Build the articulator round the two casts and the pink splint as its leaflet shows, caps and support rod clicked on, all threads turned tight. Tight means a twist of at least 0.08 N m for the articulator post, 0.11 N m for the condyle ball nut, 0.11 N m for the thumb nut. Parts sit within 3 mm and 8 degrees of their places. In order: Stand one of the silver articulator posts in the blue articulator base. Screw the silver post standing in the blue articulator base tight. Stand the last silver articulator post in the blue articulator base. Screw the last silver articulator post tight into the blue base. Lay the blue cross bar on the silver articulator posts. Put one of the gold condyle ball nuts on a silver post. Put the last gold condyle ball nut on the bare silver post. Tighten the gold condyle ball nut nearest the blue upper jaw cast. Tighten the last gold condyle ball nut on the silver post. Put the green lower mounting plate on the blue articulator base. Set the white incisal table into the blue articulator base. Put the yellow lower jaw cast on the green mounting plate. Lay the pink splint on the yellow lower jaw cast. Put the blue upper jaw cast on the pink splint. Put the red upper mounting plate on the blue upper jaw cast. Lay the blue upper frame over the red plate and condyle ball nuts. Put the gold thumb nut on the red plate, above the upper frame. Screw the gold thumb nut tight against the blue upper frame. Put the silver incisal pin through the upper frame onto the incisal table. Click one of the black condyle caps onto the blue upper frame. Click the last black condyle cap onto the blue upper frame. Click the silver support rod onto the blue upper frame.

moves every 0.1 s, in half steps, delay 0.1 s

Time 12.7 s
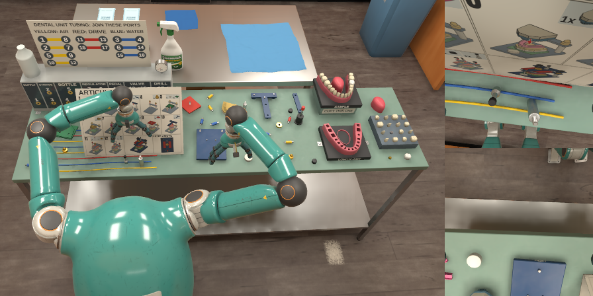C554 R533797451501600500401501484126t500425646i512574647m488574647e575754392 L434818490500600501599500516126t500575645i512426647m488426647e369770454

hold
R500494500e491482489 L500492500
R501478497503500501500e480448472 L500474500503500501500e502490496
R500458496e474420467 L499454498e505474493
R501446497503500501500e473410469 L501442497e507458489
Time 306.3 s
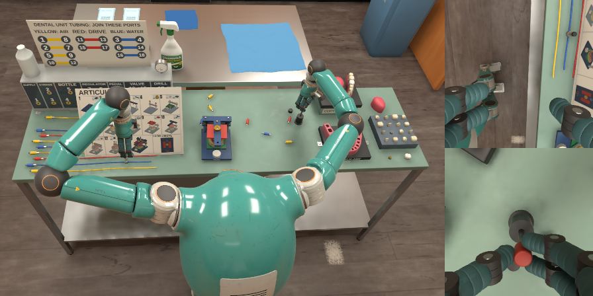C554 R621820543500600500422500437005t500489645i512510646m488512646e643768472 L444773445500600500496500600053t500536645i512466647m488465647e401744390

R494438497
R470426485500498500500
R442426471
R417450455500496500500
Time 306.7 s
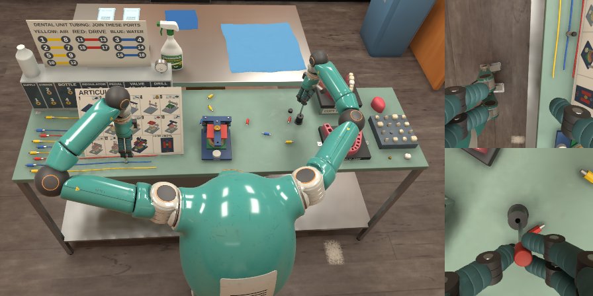C554 R617806541500600500423500436005t500489645i512510646m488512646e642762472 L444773445500600500496500600053t500536645i512466647m488465647e401744390

R400472446498496501500
R393484441498496501500
R390486441
R390486441498496501500
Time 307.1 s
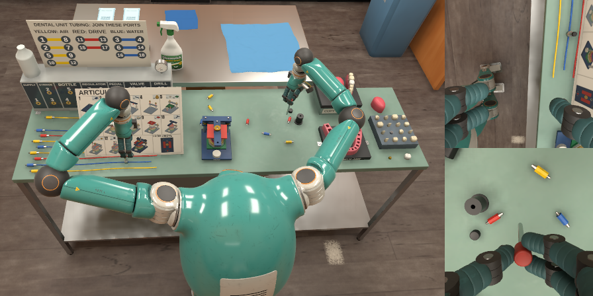C554 R593800528501600501425501434005t500489645i512510646m488512646e639761473 L444773445500600500496500600053t500536645i512466647m488465647e401744390

R391486442498496501500e465480520
R391484442498496501500e460468518
R393486441498496501500e453478522
R390484441e443486526
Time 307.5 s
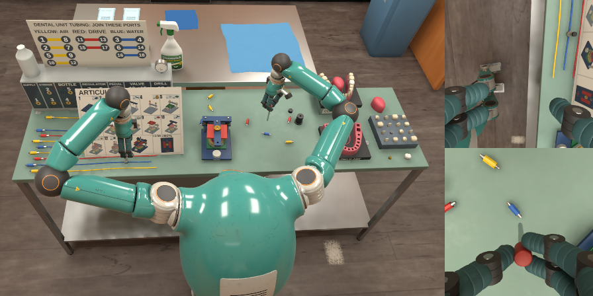C554 R572797517501600500427501432005t500489645i512510646m488512646e630756478 L444773445500600500496500600053t500536645i512466647m488465647e401744390

R393488441498496501500
R393484441e431472521
R393486441501496502500e428466516
R396486442500496500500e420472513
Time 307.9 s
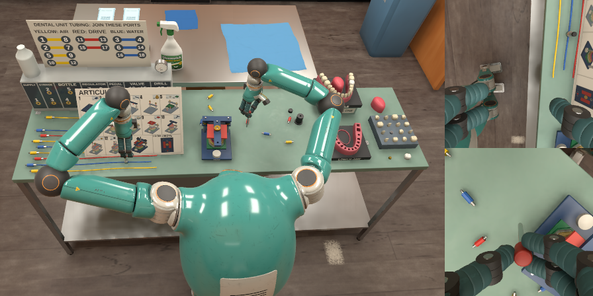C554 R549794505501600500428500430005t500489645i512510646m488512646e615751483 L444773445500600500496500600053t500536645i512466647m488465647e401744390

R402486445498496501500
R420490456
R444494470
R470496485
